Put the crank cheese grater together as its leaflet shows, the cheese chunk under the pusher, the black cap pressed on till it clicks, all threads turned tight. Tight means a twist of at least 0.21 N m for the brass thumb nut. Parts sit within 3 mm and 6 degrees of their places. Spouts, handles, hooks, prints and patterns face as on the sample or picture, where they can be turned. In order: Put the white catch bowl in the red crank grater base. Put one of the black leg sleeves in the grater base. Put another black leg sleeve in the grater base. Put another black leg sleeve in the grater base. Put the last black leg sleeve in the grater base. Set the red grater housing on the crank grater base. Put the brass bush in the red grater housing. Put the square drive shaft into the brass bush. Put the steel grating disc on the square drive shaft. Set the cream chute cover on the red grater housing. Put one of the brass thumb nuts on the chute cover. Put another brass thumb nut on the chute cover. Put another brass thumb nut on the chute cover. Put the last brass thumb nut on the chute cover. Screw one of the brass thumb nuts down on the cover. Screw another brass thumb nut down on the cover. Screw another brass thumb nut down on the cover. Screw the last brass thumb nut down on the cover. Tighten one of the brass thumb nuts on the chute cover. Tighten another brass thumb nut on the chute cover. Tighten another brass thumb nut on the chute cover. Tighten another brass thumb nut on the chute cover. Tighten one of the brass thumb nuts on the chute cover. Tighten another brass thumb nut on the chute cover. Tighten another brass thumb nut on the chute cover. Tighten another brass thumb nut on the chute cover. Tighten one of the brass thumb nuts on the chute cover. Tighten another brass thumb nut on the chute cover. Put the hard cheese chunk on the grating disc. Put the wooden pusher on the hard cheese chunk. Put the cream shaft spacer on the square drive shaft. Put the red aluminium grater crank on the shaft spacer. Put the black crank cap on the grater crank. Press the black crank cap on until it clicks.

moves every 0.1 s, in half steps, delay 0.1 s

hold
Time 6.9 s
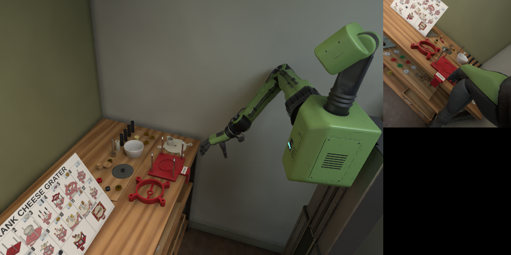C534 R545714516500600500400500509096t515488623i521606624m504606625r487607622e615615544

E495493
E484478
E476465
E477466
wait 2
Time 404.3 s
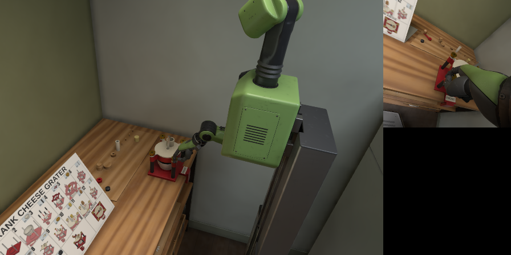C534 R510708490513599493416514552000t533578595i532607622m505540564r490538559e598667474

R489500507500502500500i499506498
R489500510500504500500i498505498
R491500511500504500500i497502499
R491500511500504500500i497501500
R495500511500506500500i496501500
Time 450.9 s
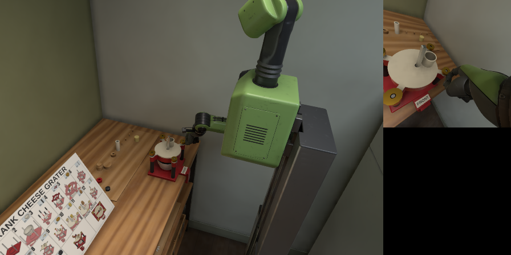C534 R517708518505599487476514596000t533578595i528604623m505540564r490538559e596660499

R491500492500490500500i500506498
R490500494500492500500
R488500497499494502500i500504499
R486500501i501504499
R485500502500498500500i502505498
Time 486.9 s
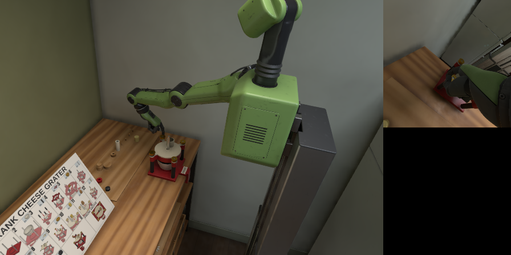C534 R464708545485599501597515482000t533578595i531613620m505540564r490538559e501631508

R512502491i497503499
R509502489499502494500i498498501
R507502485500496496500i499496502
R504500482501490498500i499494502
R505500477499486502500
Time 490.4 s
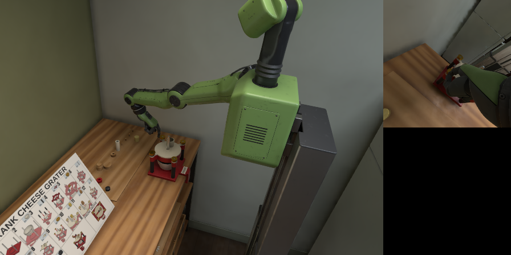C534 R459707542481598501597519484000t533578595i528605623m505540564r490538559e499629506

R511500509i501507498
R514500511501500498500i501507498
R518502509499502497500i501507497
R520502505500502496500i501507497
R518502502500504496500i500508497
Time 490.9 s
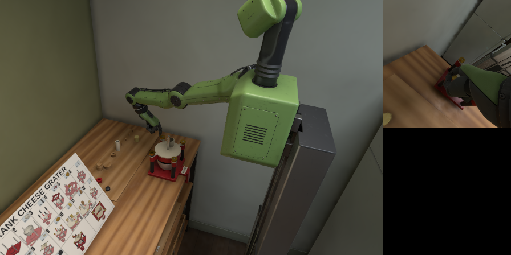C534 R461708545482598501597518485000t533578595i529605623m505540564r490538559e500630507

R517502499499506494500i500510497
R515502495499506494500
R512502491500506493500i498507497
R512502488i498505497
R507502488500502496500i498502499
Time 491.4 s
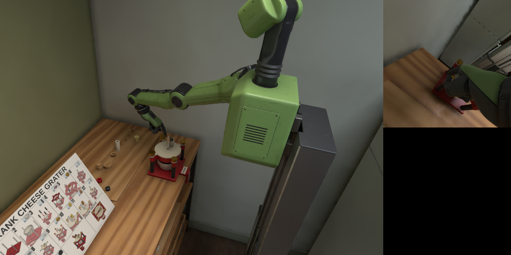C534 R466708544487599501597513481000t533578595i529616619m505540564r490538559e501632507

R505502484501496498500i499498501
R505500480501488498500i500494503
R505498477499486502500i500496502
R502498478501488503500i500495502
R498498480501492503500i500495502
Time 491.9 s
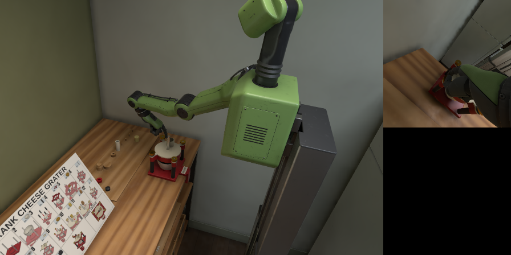C534 R467708539487599501599513489000t533578595i529614620m505540564r490538559e508644503

R495500485
R490500489500502500500i499494502
R486500492500504500500
R483500494500506500500i498493502
R482500496500506500500
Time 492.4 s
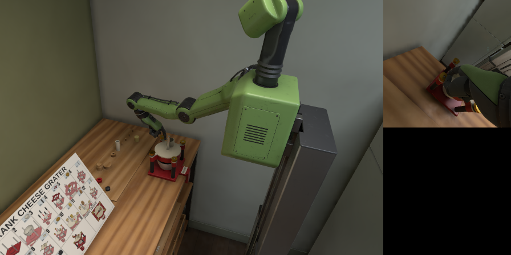C534 R466708537487599501598513489000t533578595i529612620m505540564r490538559e508645502

R481500500500506500500i499493502
R482500506499506502500i500494502
R482498510501506503500i501494502
R486498510501506503500i502498501
R490498513501506503500i502500501
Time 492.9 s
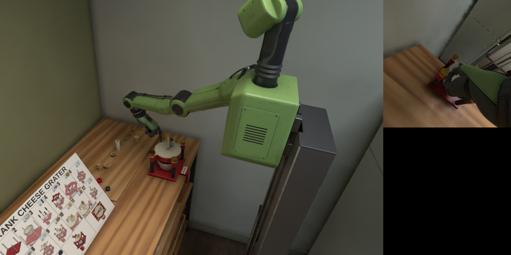C534 R461708537486599501597514483000t533578595i527605623m505540564r490538559e502637503

R493498512500502504500i502502500
R493496512500498504500i503501500
R494496513500496504500i504500500
R498498515500496504500
R501498517501494503500
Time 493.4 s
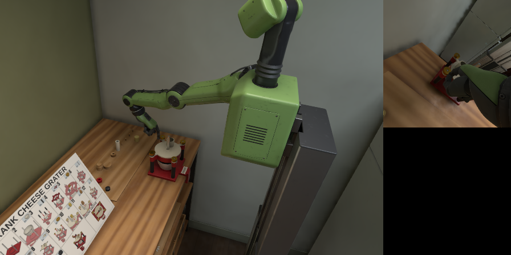C534 R459708540482598501597518482000t533578595i528606623m505540564r490538559e497628505

R505500515501494503500i502503499
R505500510i499502499
R503498507i499502499
hold
Ri500504498
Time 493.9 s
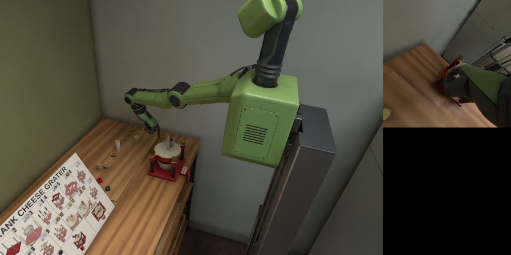C534 R459707542481598501597519484000t533578595i528605623m505540564r490538559e499629506

R503500499i500505498
Ri501507497
hold
Ri501507497
Ri501507497
R503498499
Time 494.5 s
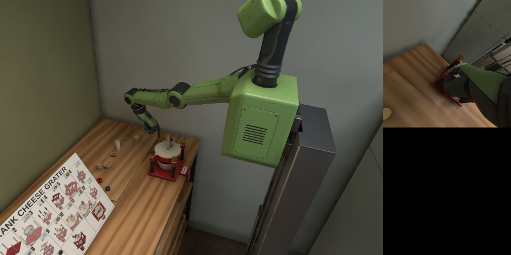C534 R459707543481598501597519485000t533578595i528606622m505540564r490538559e499630506

R496488502499498502500
R489478507498496503500
R488470509498494503500i501506498
R487472506498490503500i501501500
R487488502499480506500i500498502
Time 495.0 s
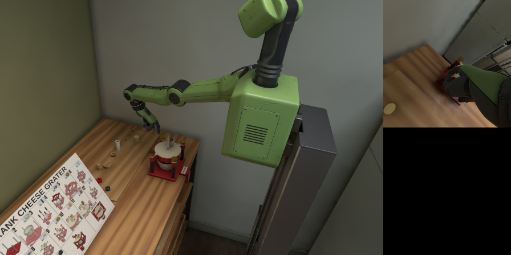C534 R456702544478598498597522489000t533578595i529614619m505540564r490538559e498628507

R487506499496470510500i500496502
R489516495496466510500
R489514495498464511500
R490514494498464511500
R491512492496464510500
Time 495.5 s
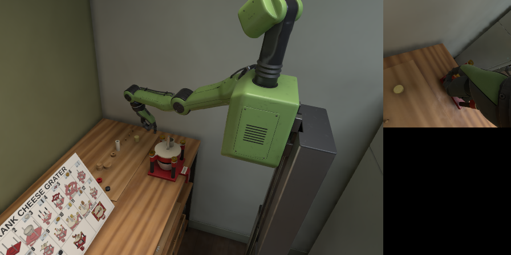C534 R453705543471595488594530518000t533578595i529610621m505540564r490538559e504638505

R492510490498464508500
R495510490499464509500
R496510488499464509500
R497508486500464507500
R498506485500464507500
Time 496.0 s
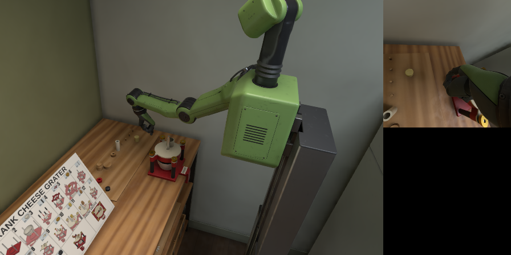C534 R452707539470593477580537547000t533578595i529610621m505540564r490538559e510646502

R501506484500464507500
R502504482501462506500
R504502482501462506500
R505502480501464506500
R505502480502464504500
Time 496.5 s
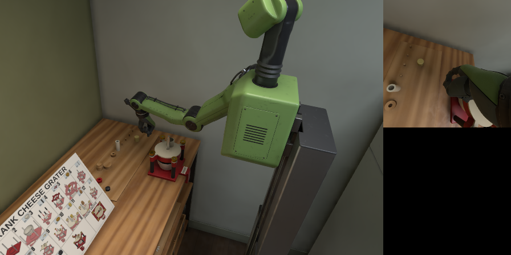C534 R453708534475591468557541571000t533578595i529610621m505540564r490538559e518654499

R506500478502464504500
R509500477502464504500
R510500476502464504500
R510498476503462502500
R513496475503462502500
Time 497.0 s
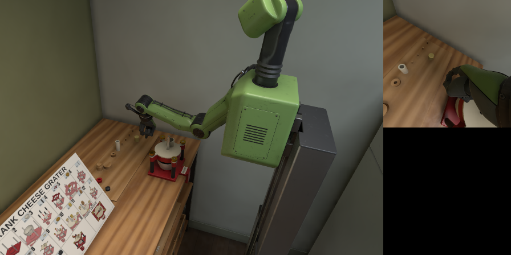C534 R456708529484592463528540587000t533578595i529610621m505540564r490538559e526660496

R513496475505464503500
R514494473505464503500
R517492473505464503500
R518492474506464501500
R520492472506464501500
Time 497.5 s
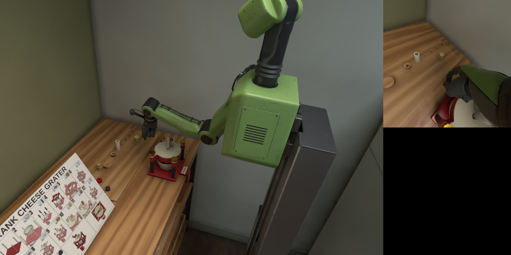C534 R461706522494593464496536593000t533578595i529610621m505540564r490538559e535666493

R520492472508464502500
R522490471508464502500
R522488471509464501500
R524486472509464501500
R524486472509464501500
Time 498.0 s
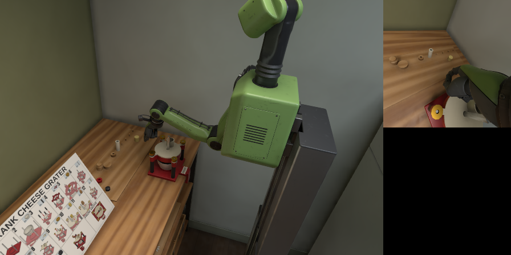C534 R467703515504596471464528589000t533578595i529610621m505540564r490538559e545670490

R525484471509464501500
R527484472511464502500
R528482473511464502500
R528480473512466500500
R528482473512466500500
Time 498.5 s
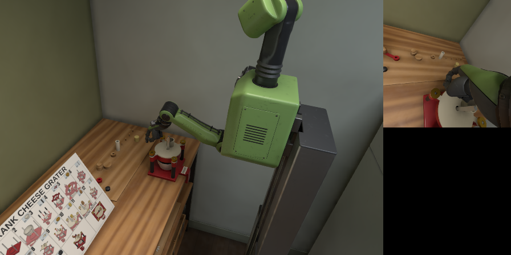C534 R475698509510598484436519575000t533578595i529610621m505540564r490538559e555672486

R526496476511470502500
R520510482509476501500
R511526490504486500500
R502532497500494500500
R500524500
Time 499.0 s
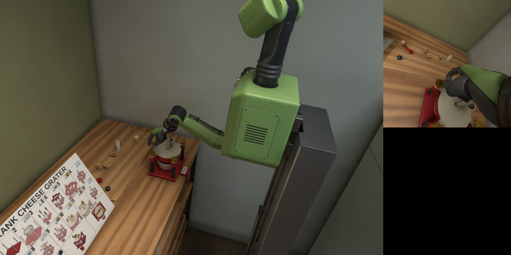C534 R480701505511599492424514563000t533578595i529610621m505540564r490538559e562673483

R500510500500500500500
hold
hold
hold
R499510502500498500500
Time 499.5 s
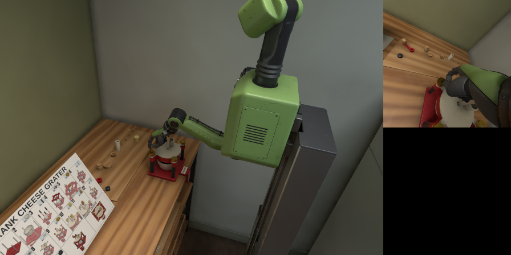C534 R480703505512599492423514563000t533578595i529610621m505540564r490538559e563673482

R499520502
R500522500500498500500
R503518499
R508512498
R512508496
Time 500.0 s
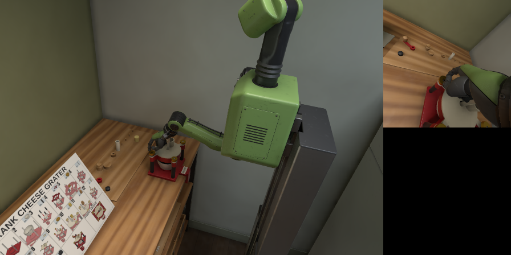C534 R480708506512599492422514562000t533578595i529610621m505540564r490538559e564674482

R518506494
R521504492
R521502492
R519500493
R515500491i500496502
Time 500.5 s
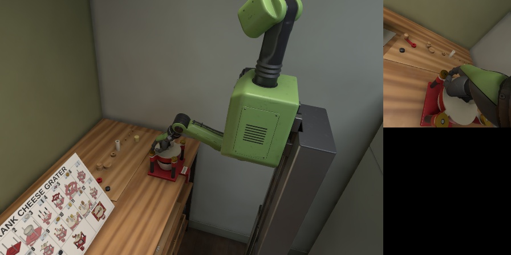C534 R485709504511599492423514562000t533578595i528613620m505540564r490538559e569673481

R512498488500498500500i500495502
R508500486500496500500i501494502
R507500485500494500500
R505500484500494500500i503496501
R502500485500494500500
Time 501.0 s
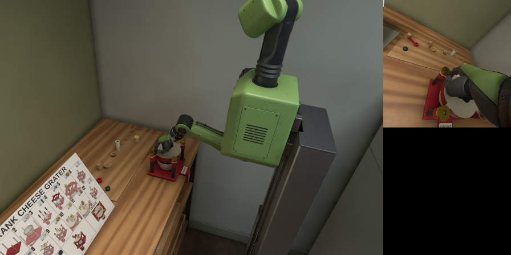C534 R488709502512599492421514560000t533578595i527608622m505540564r490538559e573673480

R498500485500494500500i504498501
R495498485500492500500
R492498486500492500500i503501500
R490500487500492500500i503502499
R487500490500494500500
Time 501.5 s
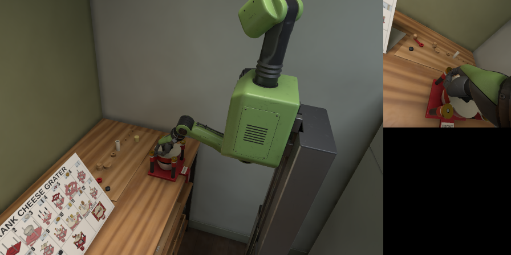C534 R487709499512599493418514555000t533578595i530606623m505540564r490538559e573674477

R487500494500494500500i501503499
R486500496i500505498
R485500498500496500500
R484500499i499506498
R483500504i499507497
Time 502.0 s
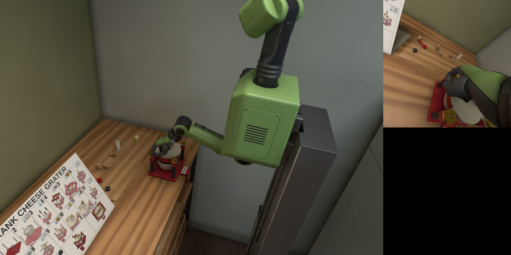C534 R485709498513599493416514552000t533578595i530605623m505540564r490538559e570674476

R484498507i499508497
R485498509i499509497
R486500510500502500500i498508497
R489500514500504500500i497507497
R492500514500506500500
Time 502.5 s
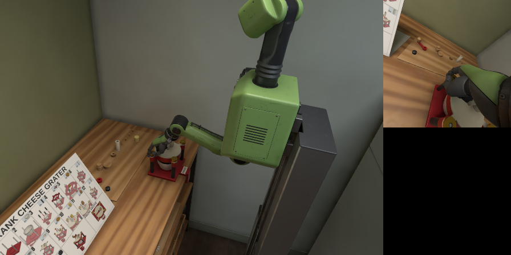C534 R481709499513599493416514552000t533578595i531612620m505540564r490538559e566674476

R496500514500506500500i497503499
R499500513500506500500i498500501
R499498513500506500500i500497502
R502498513500506500500i500497501
R505500510500506500500i500494502
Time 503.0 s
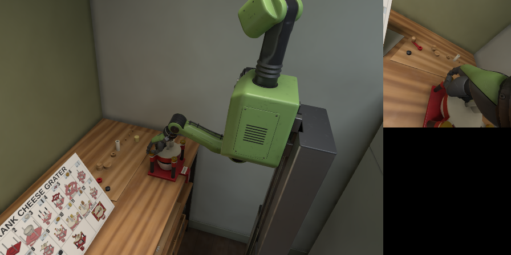C534 R480708502512599493419514557000t533578595i528615620m505540564r490538559e565674479

R508502510500506500500i500495502
R509500508500506500500i500495502
R513500506500506500500
R514500504i499495502
R516500501500504500500i499494502
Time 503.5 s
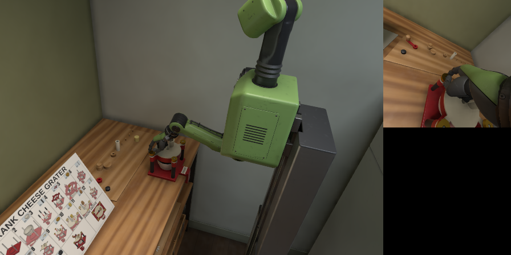C534 R482709504512599492422514561000t533578595i529613620m505540564r490538559e567674481

R517500499
R517500496i499493503
R516500493i500493503
R515500491
R512500488500498500500i501494502
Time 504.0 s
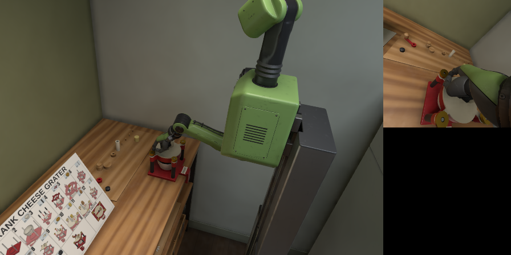C534 R486709504512599492423514562000t533578595i527609622m505540564r490538559e571673481

R510500487500496500500
R507500485500494500500
R505500484500494500500i502498500
R502498485500494500500i503499500
R498498485500492500500i504500500
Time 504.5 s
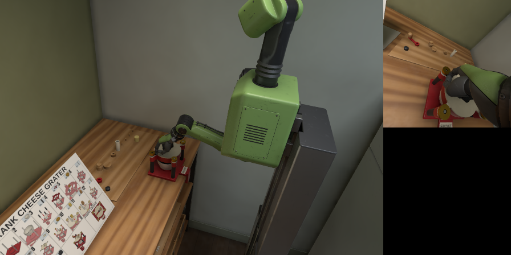C534 R488709502512599492421514559000t533578595i527606623m505540564r490538559e573673479

R496500483500492500500
R492500486500494500500i503502499
R493500489500494500500i502503499
R491500492500494500500
R487500494500494500500i501505498
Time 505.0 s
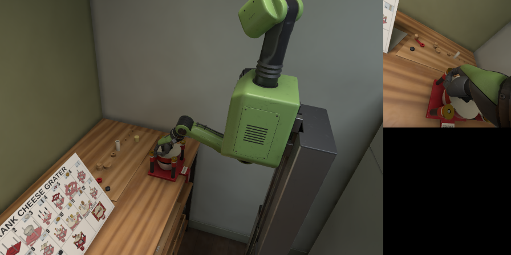C534 R487709499513599493417514554000t533578595i530605623m505540564r490538559e572674477

R484498495i500505498
R483498497500496500500i500506498
R484500499i499507497
R483500504i500508497
R484500507i499509497
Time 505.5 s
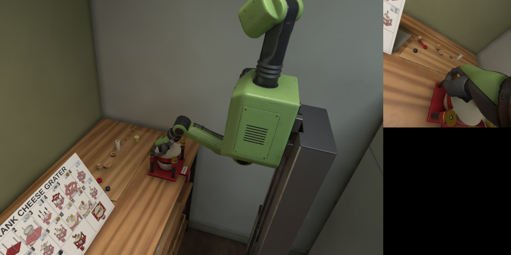C534 R484709498513599493416515552000t533578595i530606622m505540564r490538559e569674476

R483498508i499509497
R485498512i498508497
R489500514500504500500i497505498
R493500515500506500500
R497500512500506500500i498501500
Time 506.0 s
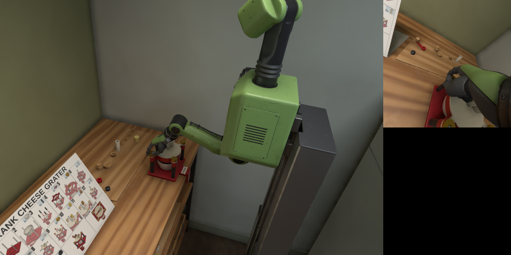C534 R480709500513599493417515553000t533578595i529615619m505540564r490538559e565674477

R498500511500506500500i498500500
R500500512500506500500i498497501
R502500513502506501500i499495502
R504500512500506500500
R508500510500506500500i500496501
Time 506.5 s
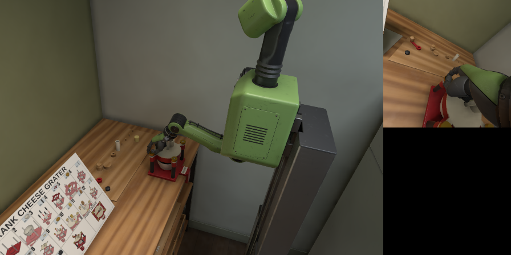C534 R480709503512599493420514558000t533578595i528614620m505540564r490538559e565674479

R510500506500506500500i500495502
hold
Ri501496502
Ri501495502
Ri501494502
R501500498
R506500499i500494502
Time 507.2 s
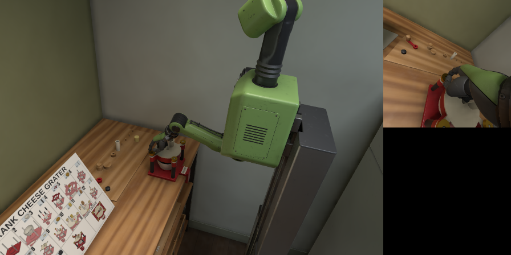C534 R481709504512599492421514560000t533578595i529612621m505540564r490538559e566674481

R512500500500502500500i500494502
R514500499500504500500
R515500498i500493502
R518500494
R517500492i500493503
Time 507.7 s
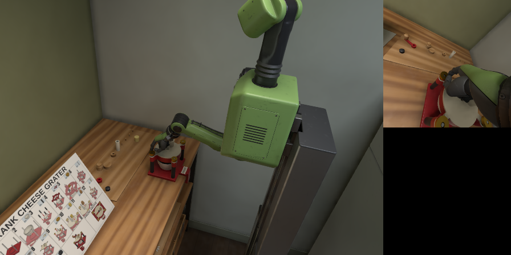C534 R484709505512599492422514562000t533578595i528610621m505540564r490538559e569673481

R514500490
R512498488500498500500
R510498487500496500500i502496501
R507500485500494500500i502497501
R504500486500494500500i502498500
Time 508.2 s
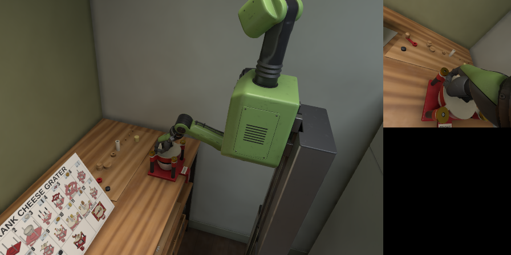C534 R487709503512599492422514561000t533578595i527605623m505540564r490538559e573673480

R502500485500494500500i503499500
R499500483500494500500
R498500485500494500500i500505498
R494500487500494500500i499504499
R492500490500494500500i500505498
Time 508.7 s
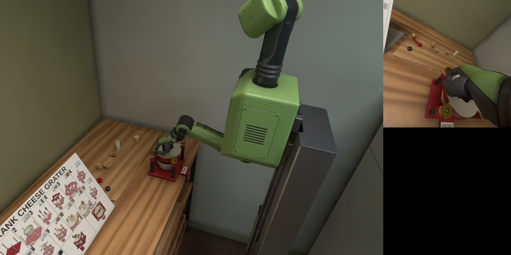C534 R488709500512599493419514557000t533578595i528605623m505540564r490538559e573674477

R488500493500494500500i501505498
R485500493500494500500i501506498
R484500495
R482498498500496500500i502507498
R481498500i502509497
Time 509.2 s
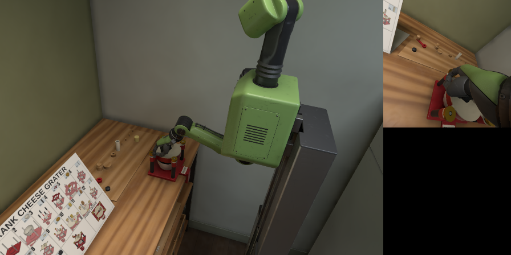C534 R486709498513599493417515553000t533578595i528605623m505540564r490538559e570674476

R481498505
R481498507i501509496
R482498510i499509496
R485500512i498509496
R489500514501504503500
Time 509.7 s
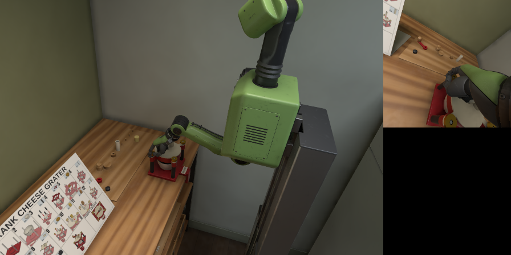C534 R482709498513599493416515552000t533578595i531611621m505540564r490538559e567674476

R493500515i497503499
R495500511500506500500i499496502
R497498512500506500500i500494503
R500498512500506500500i500496502
R503500511500506500500i499495502
